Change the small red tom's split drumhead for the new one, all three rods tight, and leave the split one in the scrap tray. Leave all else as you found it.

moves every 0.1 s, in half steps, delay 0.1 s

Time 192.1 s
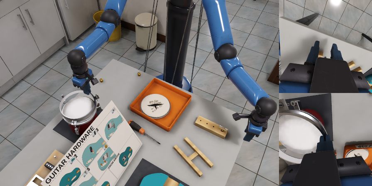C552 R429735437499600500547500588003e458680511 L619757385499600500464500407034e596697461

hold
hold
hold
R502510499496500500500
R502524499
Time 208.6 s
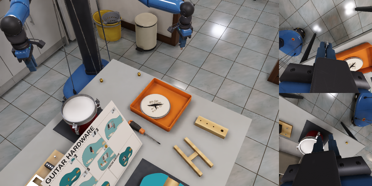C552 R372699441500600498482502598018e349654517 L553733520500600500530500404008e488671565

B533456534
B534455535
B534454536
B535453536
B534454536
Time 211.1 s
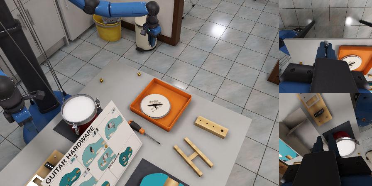C552 R392699366501600499437501577018e334653421 L512733523500600500572500431008e432671531

hold
hold
hold
hold
hold
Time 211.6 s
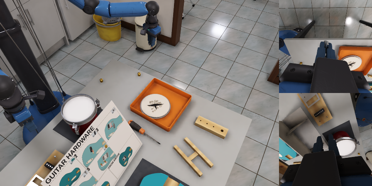C552 R392699366501600499437502577018e335653421 L512733524500600500573500431008e432671531

hold
R509518511502476492482 L497500470499502489500
R521536525502450483500 L494500437497504479500
R528550537502428476500 L482496407493506472500
R533554546500414468500 L473490387491506468500
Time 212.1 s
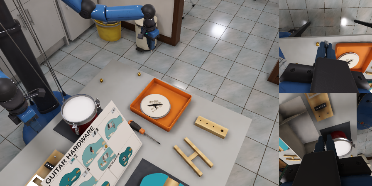C552 R397707372515599504411511544000e332659424 L509733508516599496569486429008e423679527

R532554553495410464500 L463484381490506471500
R531552556489410460500 L455478383488508475500
R531546558484410456500 L448476387485508478500
R528540562481412454500 L444478389486508483500
R524532562475416452500 L441478391486508487500
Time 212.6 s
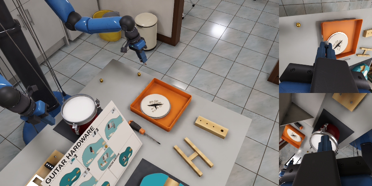C552 R405719386541590515415544470000e323674432 L497728479535592485560466428008e405689520

R521528562469420449500 L437478393486508492500
R517522562463424447500 L433482393486510496500
R512516562460430445500 L429484395488510500500
R507510558456436442500 L428488396492510502500
R502508556451442442500 L426492397494510506500
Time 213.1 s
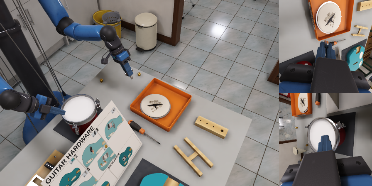C552 R409725403568569525484547413000e311687444 L479723450537589472552456427008e396691514

R498506554447450443500 L424498398496510509500
R495508549446458445500 L422502399498508513500
R493516536455470457500 L422504402502508515500
R492524523467480470500 L418506404506510515500
R496518509482490485500 L415508406509510516500
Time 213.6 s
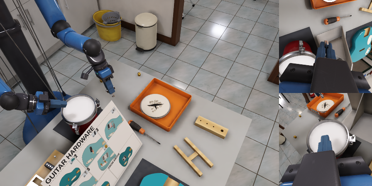C552 R408729415584547526528503404000e301694454 L457724422524593471551462423008e395687501

R499506503 L410508410512508516500
L407506417517508518500
L404504423521508518500
L399500431523506517500
L399498442527506515500
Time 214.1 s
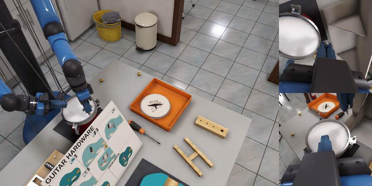C552 R408730415585546526530500404000e300694454 L428726398506599489549488414008e393674480

L417502462523504512500
L443506480517502509500
L473506492510502506500
hold
hold
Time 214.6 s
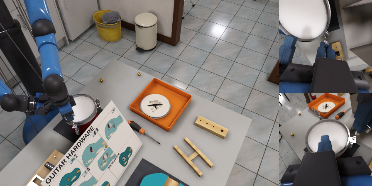C552 R408730415585546526530500404000e300694454 L417727394500600501548501412008e391663468

hold
hold
hold
R513532502 L501514502499496498500
R524562505501498497500 L505526502497494499500
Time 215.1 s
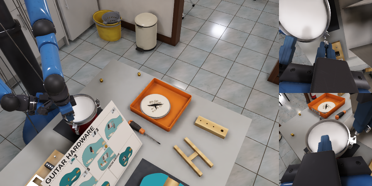C552 R410735415585545527530500405000e301694453 L418729394500600500549500413008e391663469

R519552505 L504524500498496501500
R505528502 L502516499
R500518500 L500512500
R497514499 L498508501
hold
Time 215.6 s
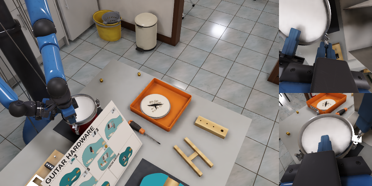C552 R412740416586544527530500405000e305692451 L418732394500600499550499414008e391663468

R497514502 L502504499502502499500
L502504499503516501500
R500514500500500504500 L502504499501532502500
R498514501 L502504499500538500500
L502504499500540500500
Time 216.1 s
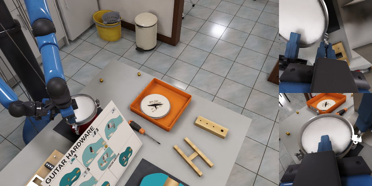C552 R412740415586543527530500405000e305692451 L418733394500600499533499406008e391663468

L502504499500540500500
L502502499500538500500
L502504499501522502500
L502506499503508501500
hold
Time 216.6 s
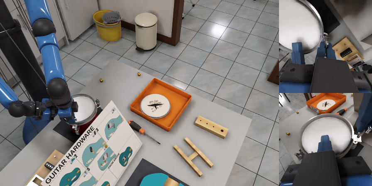C552 R412740415586543527530500405000e305692451 L418734394500600500508500400008e391662468

L500502500500500500500
hold
L502502499
hold
hold
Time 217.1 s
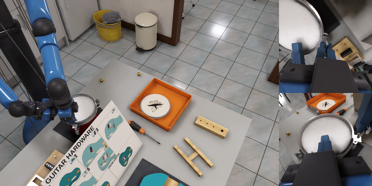C552 R412740415586543527530500405000e305692451 L418734394500600500508500400008e391662468

hold
hold
L502502499
L503502498
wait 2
L503502498500546500500
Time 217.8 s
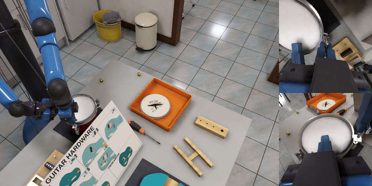C552 R411740416586543527530500405000e305692451 L418734394500600500508500400008e392661468

L503502498499594498500
L502502496499610498500
L502502496500610500500
L502502496500610500500
L502502496499610498500
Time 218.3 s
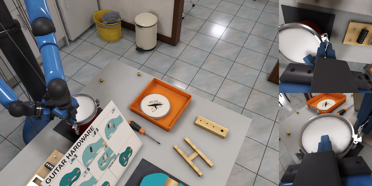C552 R411740416586544527530500405000e305692451 L418734394499600500428500430008e392661467

L502502496499612498500
L502502496500612500500
L502502496500610500500
L501502497500612500500
L501502497497612499500
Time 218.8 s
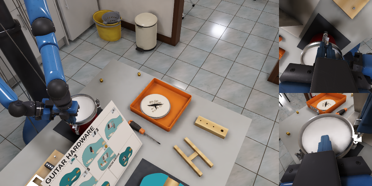C552 R412740416586544527530500405000e305692451 L418734394500600500404500528008e392661467

L501502497498612501500
L502502499500612500500
L502502499500610500500
L502502499500610500500
L502502499500612500500
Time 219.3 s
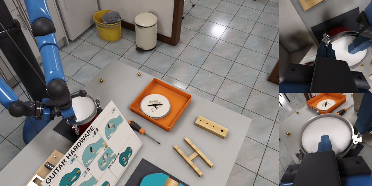C552 R412740415586543527530500405000e305692451 L418734394500600500487500599008e391661467

L502502499498612501500
L502502499498610501500
L502502499499610498500
L502502499499604498500
L502494499500564500500
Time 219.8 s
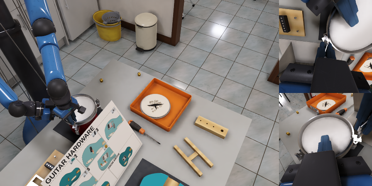C552 R412740415586543527530500405000e305692451 L418734394500600499579500561008e391663468

L502486499501514502500
L502488499501456502500
L501496497500410500500
L501500497500390500500
L501502497500386500500
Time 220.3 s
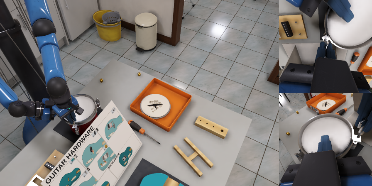C552 R412740415586544527530500405000e305692451 L418732394500600499552500586008e391663468

L501502497501386502500
L502502499501386502500
L503500498502386499500
L502500499502386499500
L501500497500386500500
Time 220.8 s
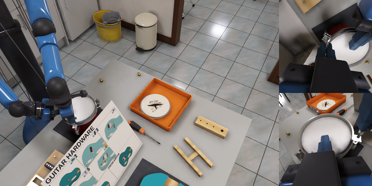C552 R412740415586543527530500405000e305692451 L418732394500600500448500586008e391662468

L502502499501386502500
L502502499501386502500
L503500498500386500500
L502502499500386500500
L502502499500386500500
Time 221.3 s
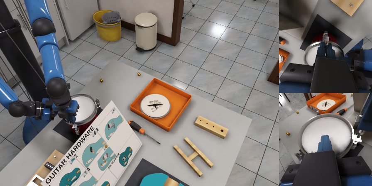C552 R412740415586543527530500405000e305692451 L419732394500600500400500495008e391662468

L502500499500386500500
L502500499500386500500
L502502499500386500500
L502502499500386500500
L502500499500384500500
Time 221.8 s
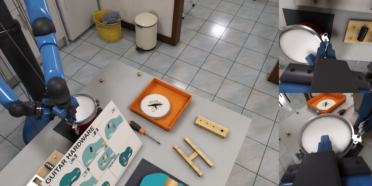C552 R412740415586543527530500405000e305692451 L419732394500600500458500409008e391662468

L502500499498386501500
L502500499498386501500
L502502499501394502500
L502506499501434502500
L502510499500476500500
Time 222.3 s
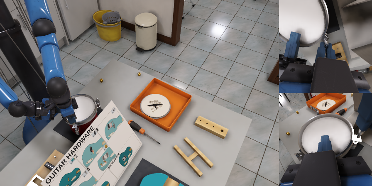C552 R412740415586544527530500405000e305692451 L419732394500600500557500418008e391662468

L502512499
L502514499
L502514499
hold
hold
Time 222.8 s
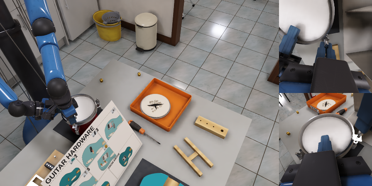C552 R412740415586543527530500405000e305692451 L418734394500600500559500419008e391662468

hold
L503502498500548500500
L503502498500596500500
L503502498500614500500
L503502498499614498500
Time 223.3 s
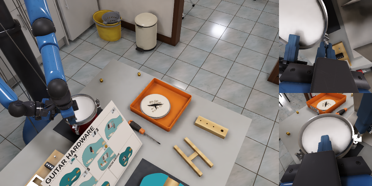C552 R411740415586543527530500405000e305692451 L418734394500600500505500400008e392661468

L502502496499614498500
L502502496499614498500
L502502496500614500500
L502502496500614500500
L502502496499614498500
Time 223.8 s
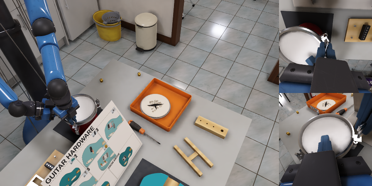C552 R412740416586544527530500405000e305692451 L418734394499600500414500449008e392661467

L502502496499614498500
L501502497499616498500
L501502497500614500500
L501502497500614500500
L501502497500614500500
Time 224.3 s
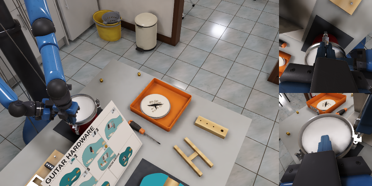C552 R412740416586544527530500405000e305692451 L418734394500600500415500552008e391661467

L501502497500614500500
L502502499500614500500
L502502499498616501500
L502502499498614501500
L502502499500614500500
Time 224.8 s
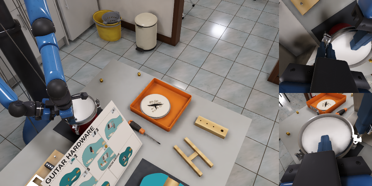C552 R412740415586543527530500405000e305692451 L418734394500600500496500600008e391662468

L502502499500614500500
L502502499500614500500
L502502499500606500500
L502494499500566500500
L502486499500516500500
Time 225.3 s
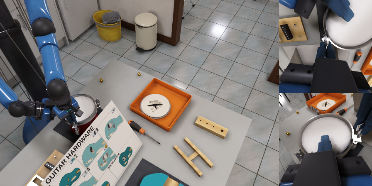C552 R412740415586543527530500405000e305692451 L418734394500600500584500555008e391662468

L502488499500456500500
L501496497500408500500
L501500497500390500500
L501502497500388500500
L502502499500386500500
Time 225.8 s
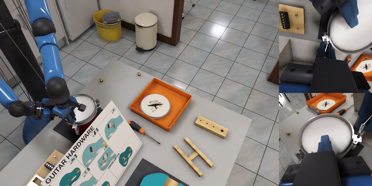C552 R412740416586544527530500405000e305692451 L418732394500600500532500595008e391662468

L502502499501386502500
L501500497501386502500
L502500496500386500500
L501500497500386500500
L502502499500386500500
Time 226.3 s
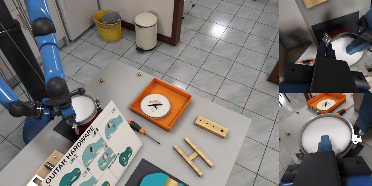C552 R412740415586543527530500405000e305692451 L418732394500600500431500573008e391662468

L502502499500386500500
L502500499501386502500
L502500499501386502500
L503500498500386500500
L503502498500386500500
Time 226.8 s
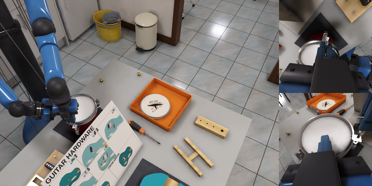C552 R412740415586543527530500405000e305692451 L418732394500600500404500473008e391662468

L502502499501386502500
L502500499501386502500
L502500499500384500500
L502502499500386500500
L500502500500386500500
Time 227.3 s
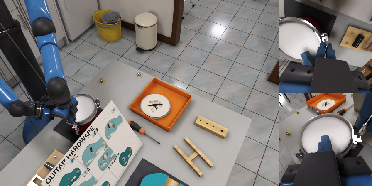C552 R412740415586543527530500405000e305692451 L419732394500600500479500402008e391662468

L502500499500386500500
L502502499500394500500
L502506499500434500500
L502510499500478500500
L502512499500496500500
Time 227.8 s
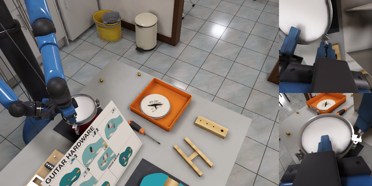C552 R411740416586544527530500405000e305692451 L418733394500600500559500419008e391662468

L502514499
hold
hold
hold
hold
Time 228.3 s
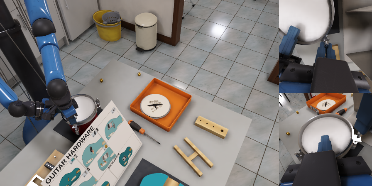C552 R412740415586543527530500405000e305692451 L418734394500600500559500419008e391662468

L503502498500548500500
L503502498500596500500
L503502498500614500500
L502502496500614500500
L502502496500614500500
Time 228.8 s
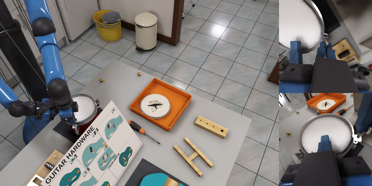C552 R411740416586544527530500405000e305692451 L418734394500600500484500401008e392661467

L502502496499614498500
L502502496499614498500
L502502496499616498500
L502502496500614500500
L502502496500614500500
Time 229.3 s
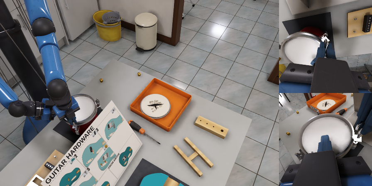C552 R411740416586544527530500405000e305692451 L418734394500600500409500458008e392661467

L501502497499614498500
L501502497499614498500
L501502497500616500500
L501502497500616500500
L501502497498614501500
